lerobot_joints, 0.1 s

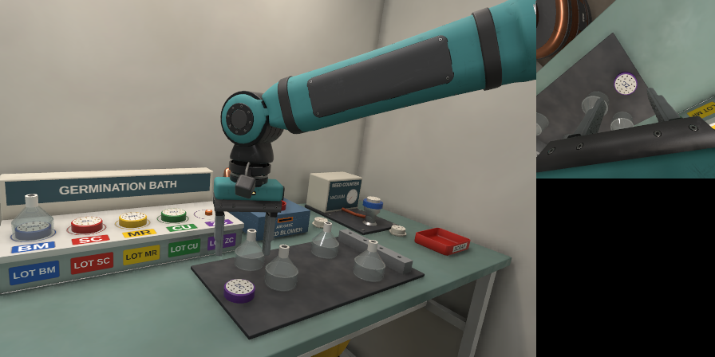R joints -27 3 108 0 70 50, 600 274 100, 0 0 -100, 40 92 0, 73. Base. Camera 138 582 354, 78 -59 -22, -58 -81 9
{"j1.pos": -27.0, "j2.pos": 2.5, "j3.pos": 107.6, "j4.pos": -0.2, "j5.pos": 69.5, "j6.pos": 50.5, "grip.pos": 66, "forward.pos": 0.0, "left.pos": 0.0, "turn_left.pos": 0.0}

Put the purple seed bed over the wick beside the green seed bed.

{"j1.pos": -27.1, "j2.pos": 3.2, "j3.pos": 109.5, "j4.pos": -0.2, "j5.pos": 66.9, "j6.pos": 50.5, "grip.pos": 66, "forward.pos": -0.1, "left.pos": 0.0, "turn_left.pos": 0.0}
